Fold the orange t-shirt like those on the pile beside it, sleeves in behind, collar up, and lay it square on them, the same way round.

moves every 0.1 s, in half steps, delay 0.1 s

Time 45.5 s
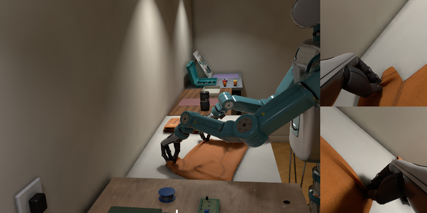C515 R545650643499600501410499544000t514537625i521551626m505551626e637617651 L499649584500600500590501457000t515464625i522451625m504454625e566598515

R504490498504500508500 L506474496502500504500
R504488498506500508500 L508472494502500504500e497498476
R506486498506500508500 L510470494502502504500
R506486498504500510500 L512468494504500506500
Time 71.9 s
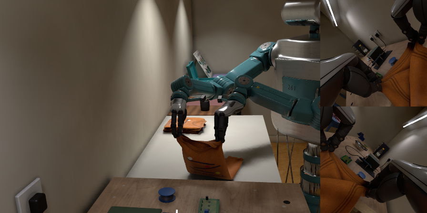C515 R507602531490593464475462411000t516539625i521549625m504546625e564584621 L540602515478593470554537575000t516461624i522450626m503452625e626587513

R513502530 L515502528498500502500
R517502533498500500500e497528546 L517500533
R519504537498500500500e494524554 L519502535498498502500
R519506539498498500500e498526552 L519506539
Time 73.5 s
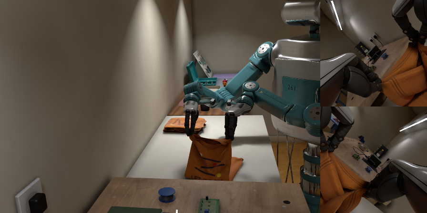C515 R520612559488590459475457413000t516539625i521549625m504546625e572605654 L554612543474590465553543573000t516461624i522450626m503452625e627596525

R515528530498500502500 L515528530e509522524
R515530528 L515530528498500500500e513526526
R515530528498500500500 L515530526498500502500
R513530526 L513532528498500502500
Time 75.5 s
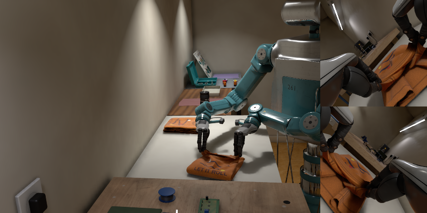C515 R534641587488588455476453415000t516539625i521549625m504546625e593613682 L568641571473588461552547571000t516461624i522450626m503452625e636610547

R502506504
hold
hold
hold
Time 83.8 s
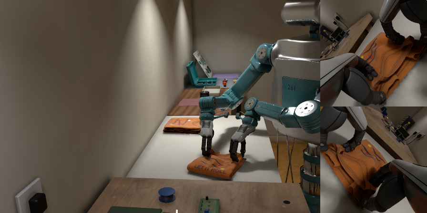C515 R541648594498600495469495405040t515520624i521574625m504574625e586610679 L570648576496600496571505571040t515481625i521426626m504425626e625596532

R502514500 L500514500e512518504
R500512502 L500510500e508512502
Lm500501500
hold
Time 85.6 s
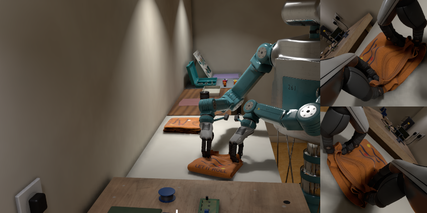C515 R540649591498600494469493405013t515532625i521561625m504558626e586611676 L567649574496600496570506571013t515469625i521441626m504440625e626597532

R500512500t500506500i500496501m500494500 Lt500494500m500505500
Rt500507500i500495500m500494500 Lt500499500m500505500
Rt500508499m500494499 Lt501492498i500505499m500503499
Rt500504499i500499499m500494499 Lt502477491i499516494m501508496
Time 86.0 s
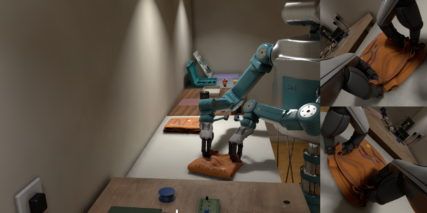C515 R540648590498600494469493405005t515535626i521558626m504551626e585611676 L567649574496600496571506571011t515468625i521441626m504443626e626597532

Rt501519494i499488496m501494497 Lt504464483i499524489m501512494
Rt503533485i499478491m501491494 Lt504463481i499524488m501512494
Rt505542477i498472486m501488492
Ri500474487
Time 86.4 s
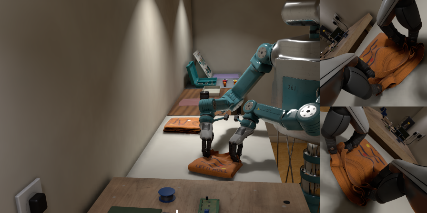C515 R540649590498600494469494405000t515538625i518555625m504549625e585611676 L567649574496600496571506571002t516463624i520445625m505446624e626597532

Li499524488m500511495
R502510502502498498500 Lt505464481i499525488
Lm500512494
Li498525487m501512494
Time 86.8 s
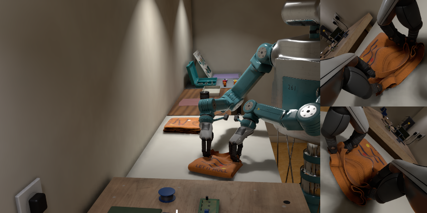C515 R539649590498600494469494405000t516538625i521554625m505549625e585611676 L567649574496600496570506571002t516463624i521445625m503447624e626597532

Lt504463480
Li498526487
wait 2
R502506500 L500504496t504462480m501512494
R500498498500500500500 L500496496500500500500
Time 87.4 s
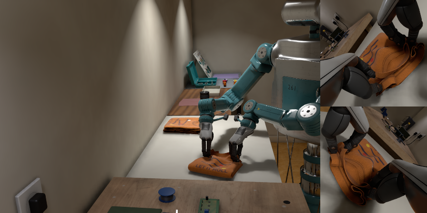C515 R539649590498600494469494405000t516538625i521554625m505549625e585611675 L567649574496600496570506571001t516463624i521446625m504447624e626597531

R500488496 L498488494498500500500
R498478496498500500500 L496478492498500502500
R496474496 L496472494498500502500i498526486
R496472496498500502500 L496472494498500502500
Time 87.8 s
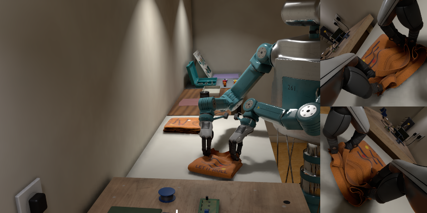C515 R539645590498600493469493405000t516539625i521554625m505549625e584610675 L567645573495600495571507571001t517463624i521446625m506447624e625596530

R496472494498500502500e496500494 L496472494498500502500
R496472494496500502500 L496472494498500502500
R496472494 L496474494498500502500e490482494
R496472496498500500500 L496474496498500502500
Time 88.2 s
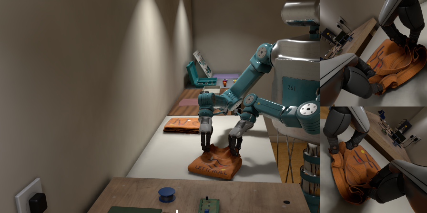C515 R538640589497600491469491405000t516539624i522554625m505549625e583610674 L566639571494600494570509570001t517463624i521446625m506447624e624593529

R496478496498500500500 L498478496
R498484496 L498484496498500500500
L498490498
hold
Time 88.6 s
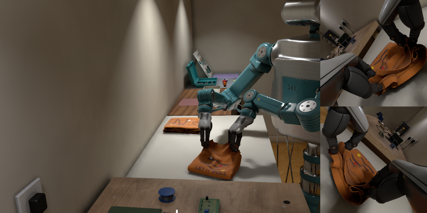C515 R538635588497599490469490405000t516539624i522554625m505549625e582609674 L565635570493599493570510570001t517463624i521446625m506447624e623591528

R500500500
hold
hold
R498494498498500500500 L500494498500500502500
R496488496t505537479 L498488496
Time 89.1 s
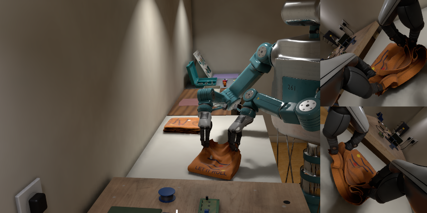C515 R538635588497599490469490405000t515542623i522555626m505543621e581609674 L565635570493599492570510570001t517463624i521446625m506447624e623591528

R494480492496500502500m500495497 L496480492498500502500
R492474490496500502500 L494474488496500502500
R490468490496500502500 L492470486496500504500
R488464488496500502500 L492466486496500504500
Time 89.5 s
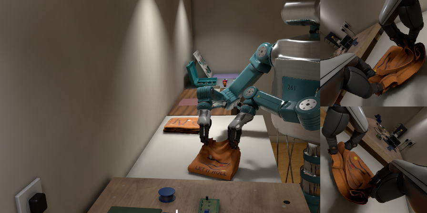C515 R536630586496599488469487406000t515543623i522555626m505542621e579608672 L564630569491599491570513570001t517463624i521446625m506447624e622589526

R488462486494500502500 L492462484496500504500e488470486
R490462486494500502500 L492462484496500504500e485458482
R490462486494500502500 L490462484496500504500e484460484
R488464486494500502500 L490464484496500504500e486462486
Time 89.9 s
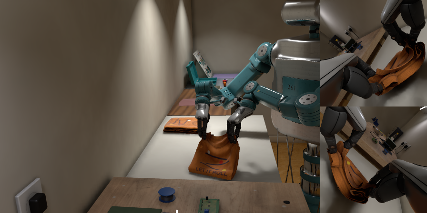C515 R534622583495599484469483406000t515543623i522555626m505542621e576606670 L562623565488599488570517570001t517463624i521445626m506447625e619582523

R488464484494500502500 L490462484496500504500e488460484
R488462484496500502500 L491462482496500504500e490462486
R488462484496500502500 L491462482496500504500e490460486
R488462484496500502500 L491462482496500504500e490456486
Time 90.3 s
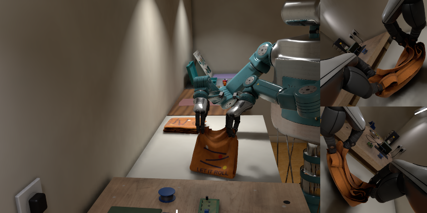C515 R532615579493598480470479407000t515543623i522555626m505542621e573604666 L560615561485598485569521569001t517463624i521445626m506447625e617574520

R488464484494500502500 L490462484496500504500e494462488
R488464484 L490462484e496472490
R488462484496500502500 L491462482496500504500e498474490
R488464484496500502500 L489464482496500504500e498466486
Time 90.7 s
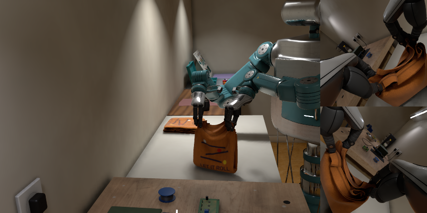C515 R529607576492597477470476408000t515543623i522555626m505542621e570602662 L558607558483597483569524568001t517463624i521445626m506447625e616567517

R488464484494500502500 L489464482496500504500e496454488
R488464484494500502500 L489464482e496448488
R488462484 L491464482496500504500e498446490
R488464484496500502500 L490464484e500446492
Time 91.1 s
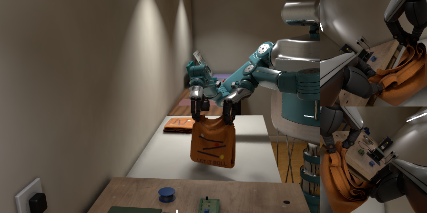C515 R527599572491596473470472409000t515543623i522555626m505542621e566599658 L556599554481596480568528568001t517463624i521445626m506447625e616557515

R490468484496500502500 L490468484498500502500e500452496
R492472486496500502500 L490472486498498502500e502466494
R492478488 L492478488498500502500
R494484492498500500500 L494484492498500502500
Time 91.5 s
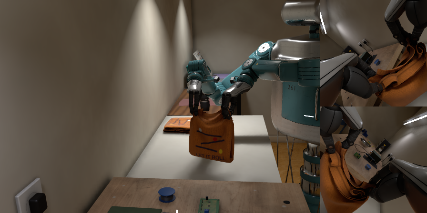C515 R525593569490595471471470409000t515543623i522555626m505542621e564596654 L554593551479595479567530568001t517462624i521445626m506447625e616550514

hold
L500496500
hold
hold
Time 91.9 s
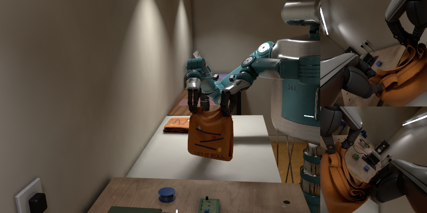C515 R524591568491595471470469410000t515543623i522555626m505542621e564596654 L553591550478595478567531567001t517462624i521445626m506447625e616549513

hold
hold
hold
hold
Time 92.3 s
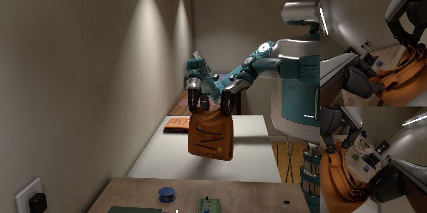C515 R524591568491595471471469410000t515543623i522555626m505542621e564596654 L554591550478595478567531567001t517462624i521445626m507447625e616549513

hold
hold
hold
B500500499
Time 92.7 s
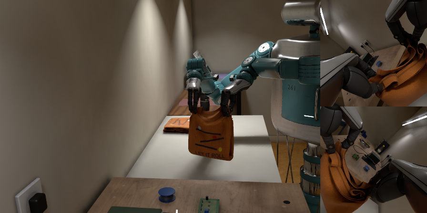C515 R524591568491595471471469410000t515543623i522555626m505542621e564596654 L554591550478595478567531567001t517462624i521445626m507447625e616549513

B499497492
B497493482
B496488470
B494484460
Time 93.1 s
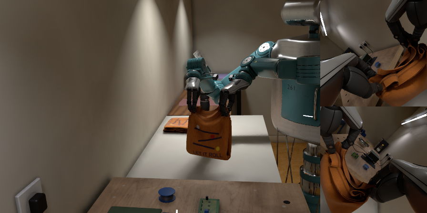C515 R523591575489595471467469411000t515543623i522555626m505542621e566596662 L551591556477595479570531565001t517462624i521445626m506447625e611549519

B492480450
B491477442
B490475435
B488473429
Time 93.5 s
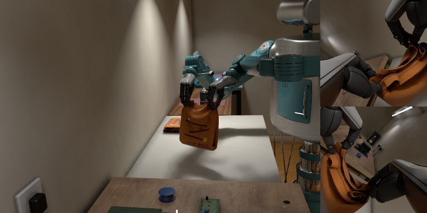C515 R519591609485595473453469417000t515543623i522555626m505542621e576596689 L544591585474595483579531553001t517462624i521445626m506447625e596549541

L500500500 B487471425
B487470423
B487470422
B488470423
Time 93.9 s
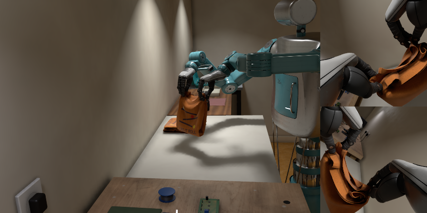C515 R522591657479595477436469430000t515543623i522555626m505542621e597596722 L541591628471595489589531534001t518462624i521445626m506448625e582549573

B488472426
B489473431
B490476437
B491478444
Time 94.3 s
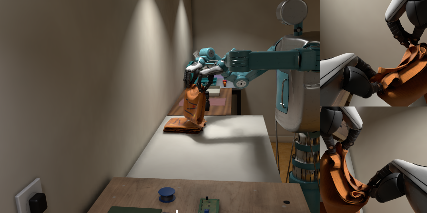C515 R536591701475595482422469446000t515543623i522555626m505542621e622596748 L548591669469595495594531513001t518462624i521445626m506448624e576549605

B492482453
B494486463
B496490474
B498494485
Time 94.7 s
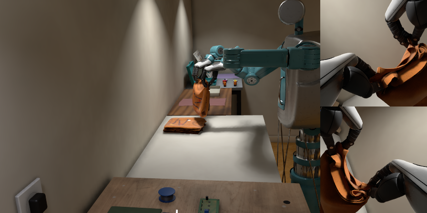C515 R549591726472595486416469457000t515543623i522556626m505542621e638596759 L557591692469595499595531501001t519462624i521445626m506448624e575549623

hold
hold
hold
hold
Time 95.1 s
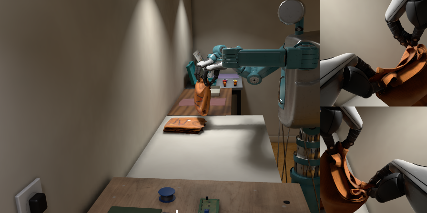C515 R550591728472595486415469458000t515543623i522556626m505542621e639596760 L557591695469595500595531499001t519462624i521445626m506448624e575549624

hold
hold
hold
hold
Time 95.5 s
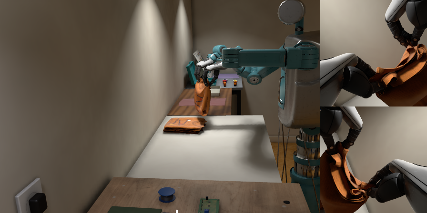C515 R550591728472595486415469458000t515543623i522556626m505542621e639596760 L558591695469595500595531499001t519462624i521445626m506448624e575549624

hold
hold
hold
hold
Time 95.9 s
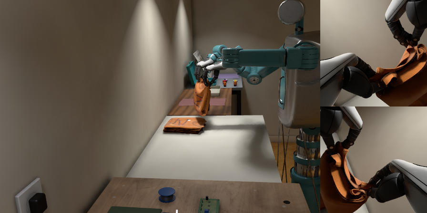C515 R550591728472595486415469458000t515543623i522556626m505542621e639596760 L558591695469595500595531499001t519462624i521445626m506448624e575549625

hold
hold
hold
hold
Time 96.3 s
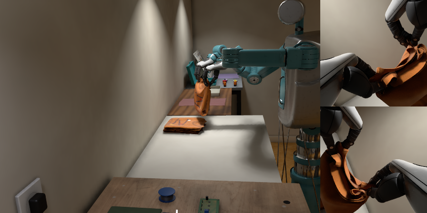C515 R550591728472595486415469458000t515543623i522556626m505542621e639596760 L558591695469595500595531499001t519462624i521445626m506448624e575549625

hold
hold
hold
hold
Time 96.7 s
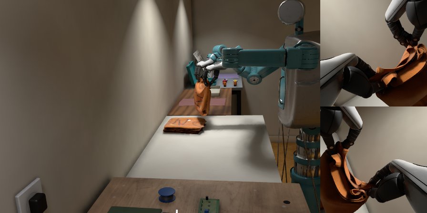C515 R550591728472595486415469458000t515543623i522556626m505542621e639596760 L558591695469595500595531499001t519462624i521445626m506448624e575549625

hold
hold
hold
hold
hold
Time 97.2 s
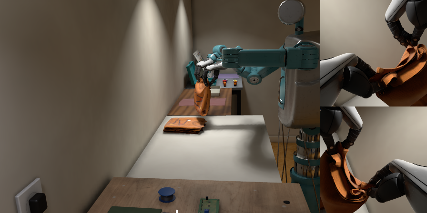C515 R550591728472595486415469458000t515543623i522556626m505542621e639596760 L558591695469595500595531499001t519462624i521445626m506448624e575549625

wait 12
R496500500500502500500 L494500500500502500500
R490500500500504502500 L486500498500504500500
R484500498500506502500 L476500495500506502500
R478500497500508502500 L470500495500508504500
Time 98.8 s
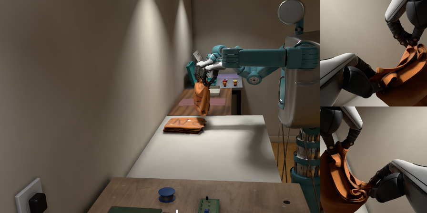C515 R549591728471595487414468460000t515543623i522555626m505542621e638596759 L555591695469595501595531497001t519462624i521445626m506448624e575549623

R474500497498508502500 L464500495500510504500
R470500497498510504500 L458502495502510504500
R468502495500512504500 L454502493502510504500
R466502495500512504500 L452504493500512504500
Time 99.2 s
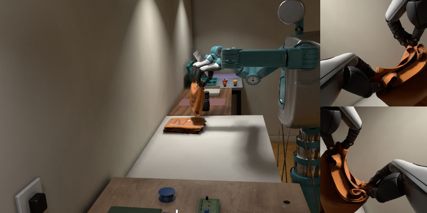C515 R542592728469594488412466466000t515543623i522555626m505542621e635595756 L546592693466594503594534490000t519462624i521445626m506448624e573549617

R464502495498512504500 L450502494500514504500e493496470
R464504495498512506500 L448502494502512504500e495496472
R464504495500512506500 L450504494502512504500i498528486e495500472
R466504495500512504500 L450506494502512504500e495504472
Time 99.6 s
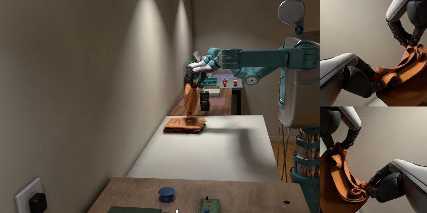C515 R535592727465593490411463474000t515543623i522555626m505542621e632595752 L536592692464593507591537482000t520461624i521444626m506448624e572549611

R464506495500512504500 L450506492502512504500t501463480m499512494
R464506495500514506500 L448504494502512504500i498528485
R464506495500514506500 L450506494502514504500
R464506495500512504500 L450506494502514506500t501462479
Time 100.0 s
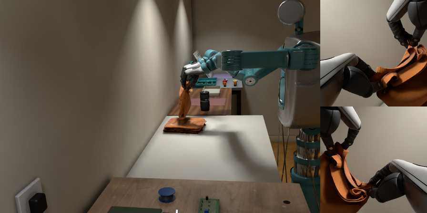C515 R527593726461592493410460483000t515543623i522556626m505542621e628595748 L525593691463592511588539474000t521462624i522445626m509448625e571551607

R464506493500512504500 L448508494502512506500
R464508493500512504500 L448508494502512504500
R464508493498512506500e486490484 L450508494502512504500e500502490
R464508493500512506500e486484494 L450508494502512504500
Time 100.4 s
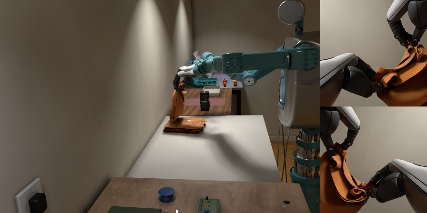C515 R519595724458591495410458491000t515544623i522556626m505542621e624594743 L514595690461591515585542467000t521462624i522445626m509448625e571552604

R466510495500512504500e486480498 L450508496502512504500
R466512495500512504500e484482494 L450510496504512504500
R466508493500512504500e482486485 L452508497504512504500
R468508493500510504500 L458510495502510504500
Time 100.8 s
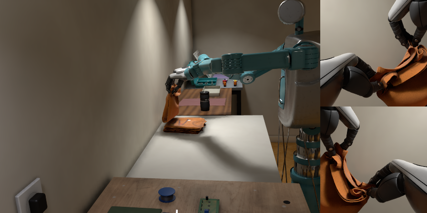C515 R512597723456590499410455499000t515544623i522556626m505542621e621590742 L504597690460589520580545461000t521462624i522445626m509448625e571554603

R470508495500506504500 L464508497
R472508497 L470506497502502504500
R478506497500500502500 L480506499
R486504498 L486504498
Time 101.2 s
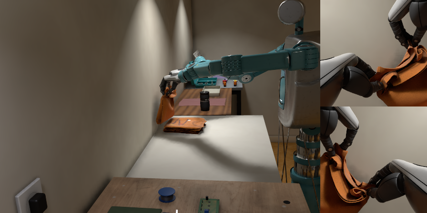C515 R506599722454589500411454501000t515544623i522556626m505542621e618587738 L498599689459588521578547459000t521462624i522445626m509448625e571556605

R492500500500500502500 L492502500
R498500500
L500500500
hold
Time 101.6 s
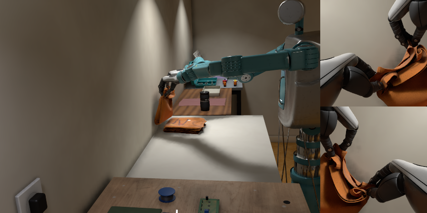C515 R505599722453588500412453501000t515544623i522556626m505542621e617587737 L497599689458588522578547459000t521462624i522445626m509448625e571556605

hold
hold
hold
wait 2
R502504500 L502504500
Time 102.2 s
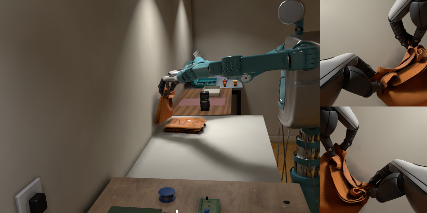C515 R505599722453588500412453501000t515544623i522556626m505542621e618587737 L497599689458588522578547459000t521462624i522445626m509448625e571556605

R504508500 L504508500
R506514498 L508516498
R510518498500500498500 L510520496500500498500
R512524496500500496500 L512524496498500496500
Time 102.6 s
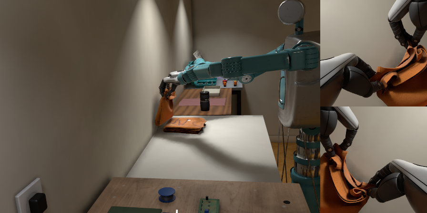C515 R507602722454589500411454501000t515544623i522556626m505542621e619589738 L498602689459589521579546459000t521462624i522445626m509448625e571558605

R514526496500500496500 L514524496
R516528494500500496500 L516528496498500498500
R518528495500500496500 L516528494498500496500
R518526495500500496500 L518526495498500496500e500502494
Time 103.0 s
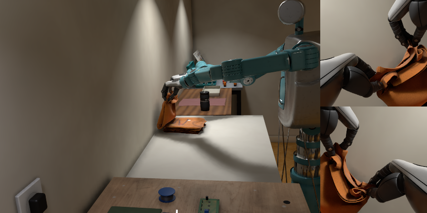C515 R510607721456590500410456501000t515544623i522556626m505542621e621593738 L501607688461590520580544459000t521462624i522445626m509448625e572560603

R518526495500500494500 L520524495498500496500
R520524495500500494500 L520524495496500494500
R520524493500500494500 L520526495496502494500
R520524493500502494500 L518524495496502494500
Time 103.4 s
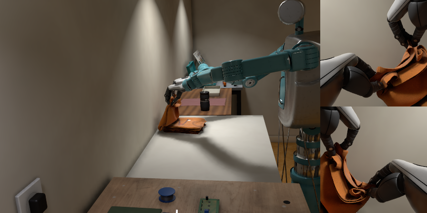C515 R514612720460592501408460501000t515544623i522556626m505542621e624596738 L506612687464592519581540457000t521462624i522445626m509448625e572561602

R522524493500502492500 L520524493496502494500
R522524493498500492500 L520524493496500494500
R522524493498500492500 L522524495496500492500
R522524493500502492500 L522522495496502492500
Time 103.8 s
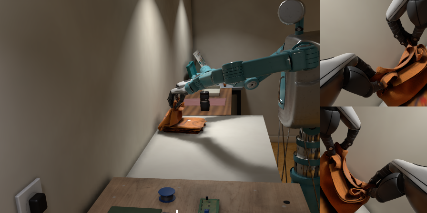C515 R519618718465594500406465502000t515544623i522556626m505542621e626599738 L510618685469594516583535456000t521462624i522445626m509448625e572562601

R522522493500502492500 L522522493496502494500
R522522493500500492500 L520522493496502494500
R522524493500500492500 L520524495496500492500
R522524493500502492500 L522524495496500492500
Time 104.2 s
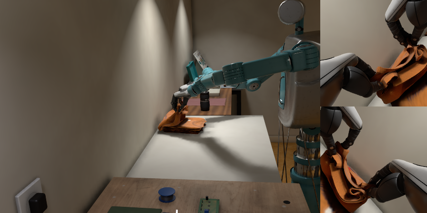C515 R524622717470595501405470502000t515544623i522556626m505542621e629601738 L515622684474595514584530454000t521462624i522445626m509448625e572564599

R522524493500502490500 L522524493496502492500
R522522493498502490500 L520522493496502492500
R522520493498502490500 L520522495494502492500e500496500
R522522493500500490500 L522522495494502492500e500496500
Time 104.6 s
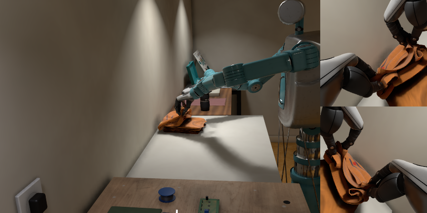C515 R529627715476597501403476504000t515544623i522556626m505542621e631604738 L519627682479597511585524453000t521462624i522445626m508448625e572564599

R522522493500500490500e506500514 L522520493494502492500e500498498
R522522493500500490500e503494522 L522522491496500492500e500504498
R522522493498502490500e504498516 L520522493496500492500
R520522493498500490500e506502504 L520522495494500490500
